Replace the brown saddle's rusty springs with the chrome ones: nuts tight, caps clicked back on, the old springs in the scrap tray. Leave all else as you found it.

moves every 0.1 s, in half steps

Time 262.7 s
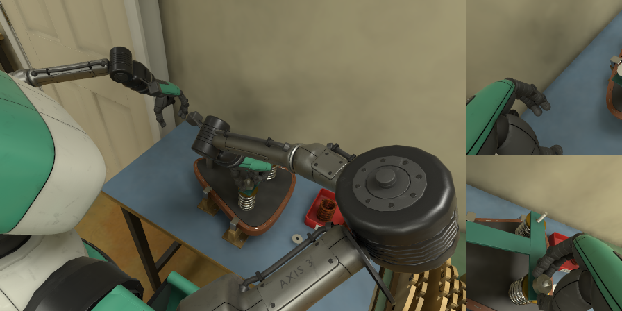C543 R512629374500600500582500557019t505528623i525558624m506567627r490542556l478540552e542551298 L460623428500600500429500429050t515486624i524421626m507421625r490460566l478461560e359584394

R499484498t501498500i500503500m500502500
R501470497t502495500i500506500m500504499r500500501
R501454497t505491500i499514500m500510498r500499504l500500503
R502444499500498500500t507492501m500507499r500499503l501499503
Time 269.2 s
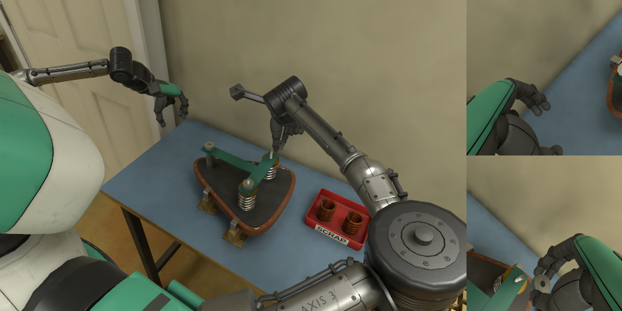C543 R532616396500600499537501593018t516529624i524560625m506564625r490542556l478542551e550565294 L460623428500600500429500429050t515486624i524421626m507421625r490460566l478461560e359584394

R492508523
R497506508
hold
hold
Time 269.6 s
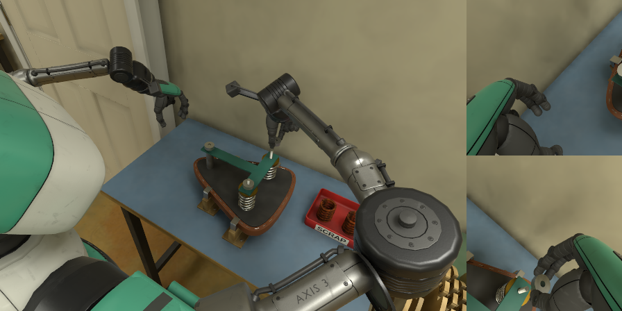C543 R530617401500600500539500592018t516529624i524560625m506564625r490542556l478542551e549566297 L461623428500600500429500429050t515486624i524421626m507421625r490460566l478461560e359584394

hold
R499502498
R497506499499500498500
R496508500499500496500
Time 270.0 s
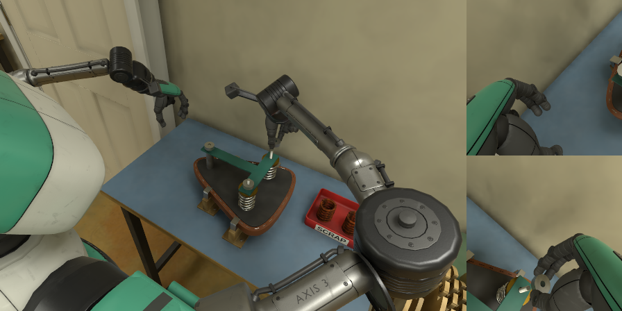C543 R530618401501600500539500592018t516529624i524560625m506564625r490542556l478542551e549566297 L460623428500600500429500429050t515486624i524421626m507421625r490460566l478461560e359584394

R493508498499500496500
R491510499499500496500
R493510498
R496510500499500498500e497496503
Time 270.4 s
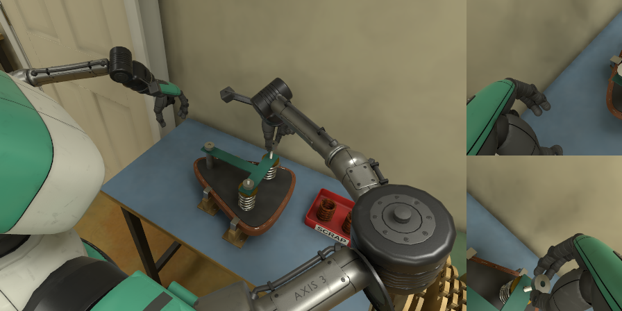C543 R528620400503600499539500592018t516529624i524560625m506564625r490542556l478542551e549566299 L460623428500600500429500429050t515486624i524421626m507421625r490460566l478461560e359584394

R500508500e498496501
R500506500
R499504498
R499504498
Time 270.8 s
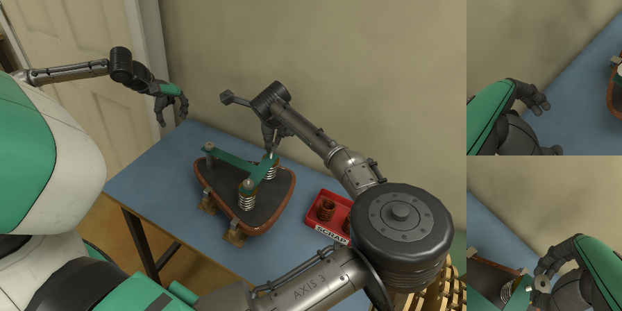C543 R528621400503600499539500592018t516529624i524560625m506564625r490542556l478542551e548566299 L460623428500600500429500429050t515486624i524421626m507421625r490460566l478461560e359584394

R500506500
R500506500
R500504500t500517495r500501500
R500506500
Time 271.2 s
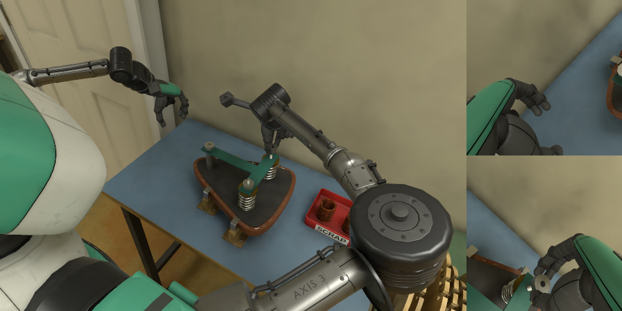C543 R528623401503600499539500592018t515529624i524560625m506564625r490543556l478542551e549566299 L460623428500600500429500429050t515486624i524421626m507421625r490460566l478461560e359584394

R500508500
R499508498
R499508498
R502508499
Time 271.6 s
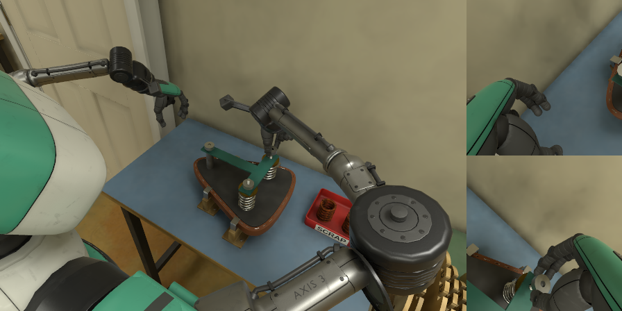C543 R528624400503600499539500592018t515529624i524560625m506564625r490543556l478542551e549567299 L460623428500600500429500429050t515486624i524421626m507421625r490460566l478461560e359584394

R500508500
R500508500
R500510500
R500508500
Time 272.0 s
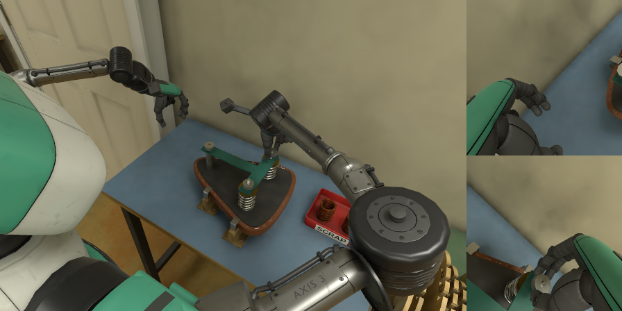C543 R529627401503600499539500592018t515529624i524560625m506564625r490543556l478542551e549568299 L460623428500600500429500429050t515486624i524421626m507421625r490460566l478461560e359584394

R500506500
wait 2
R500498500
hold
Rt500511497i499495499m500494498
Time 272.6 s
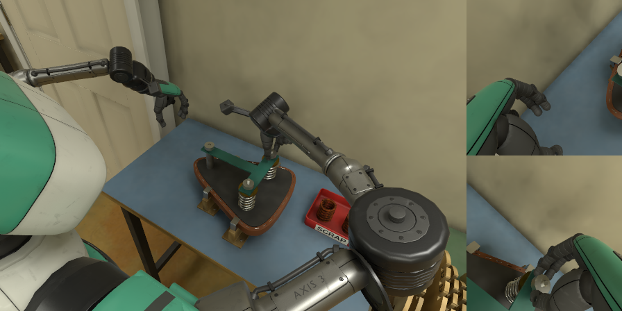C543 R528627400503600499539500592018t515529624i524560625m506564625r490543556l478542551e549568299 L460623428500600500429500429050t515486624i524421626m507421625r490460566l478461560e359584394

R503496497501500504500t500503500i500499500m500498500
R502494499502500506500t500499500i500501500m500501500
R493498516502500506500t500499500i500501500m500501500
R488500535t500498499i500502499m500502499
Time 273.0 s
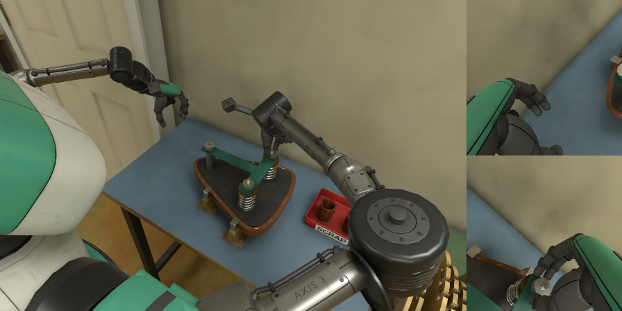C543 R528627402500600500539500592024t514523625i524561625m506565626r490543556l478542551e549569299 L461623428500600500429500429050t515486624i524421626m507421625r490460566l478461560e359584394

R499502546i500503500m500503500
R514502546t501499499i500509500m500507500r500499502l500499501e482500535
R532502533t499498499i500511500m500508500r500498504l501497503
R542500514r500499503l500498505
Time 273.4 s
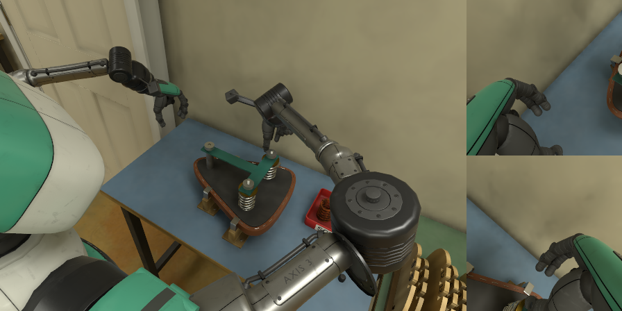C543 R530627411500600500539500592038t521519624i524571625m506572625r490541559l479539553e546569306 L460623428500600500429500429050t515486624i524421626m507421625r490460566l478461560e359584394

R541502488t495498499i500505500r500499506
R533502470t491498500r500499505
R513502456t489494500r500499505l500501503
R490504457t490489501
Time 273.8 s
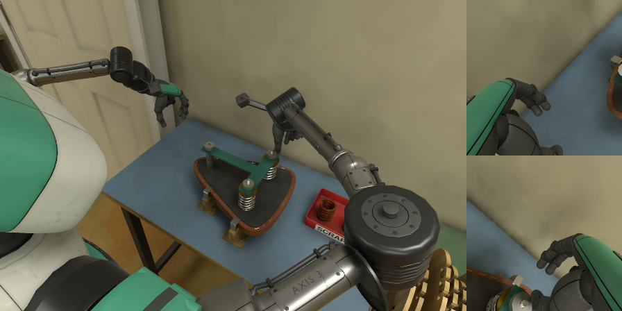C543 R536627407500600501540499592030t515528622i524574625m506574625r490540564l478539556e549570301 L461623429500600500429500429050t515486624i524421626m507421625r490460566l478461560e359584394

R469502469t495485502r500500502l501500502
R459502488t499487502
R462500513t503494501l500500501
R475500529t504503500l500500501e482490531
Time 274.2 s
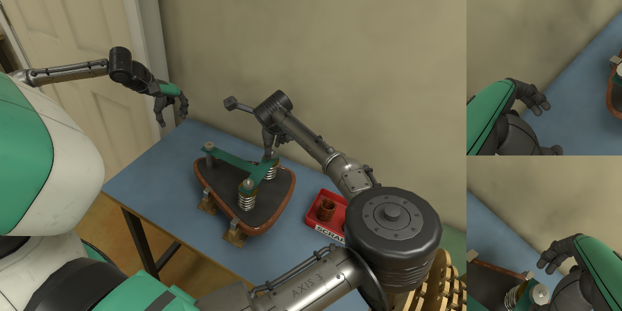C543 R529627404500600500539500592046t510513624i524574625m506574625r490540566l479540558e549570301 L460623428500600500429500429050t515486624i524421626m507421625r490460566l478461560e359584394

R495502536t505506500
R513500534t504508500
R532502522t502509500
R542500507t499510499
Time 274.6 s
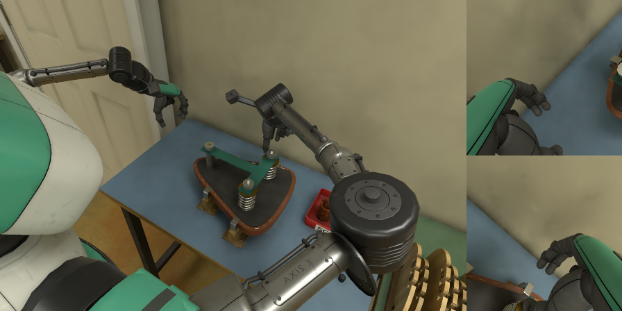C543 R531627411500600500539500592041t522517625i524574625m506574625r490540566l479540559e546570306 L460623428500600500429500429050t515486624i524421626m507421625r490460566l478461560e359584394

R540502487t495508499
R531502469t492504499
R511502457t492499500
R490502459t493494501
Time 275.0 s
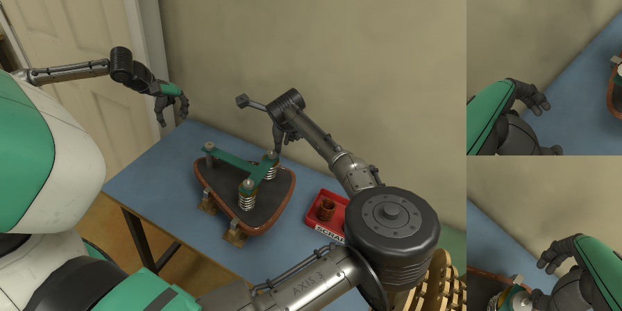C543 R536627406500600501539500592029t515530622i524574625m506574625r490540566l479540559e549570301 L461623428500600500429500429050t515486624i524421626m507421625r490460566l478461560e359584394

R469502471t496490502
R460502490t500488502
R459500512t504489502e488490520
R470500529t508493501
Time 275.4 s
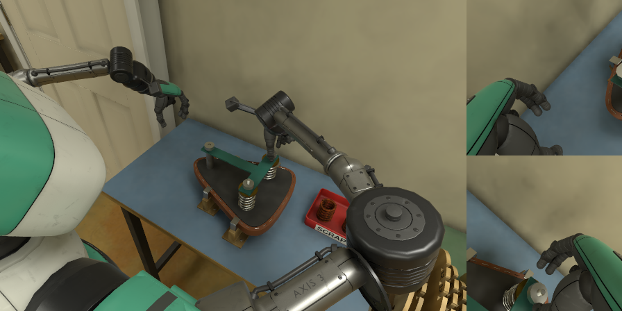C543 R529628404500600500539500592045t507513624i524574625m506574625r490540566l479540559e549569301 L461623428500600500429500429050t515486624i524421626m507421625r490460566l478461560e359584394

R489500539t510499501
R510500537t509505500
R529502525t506509500
R540502508t502511499
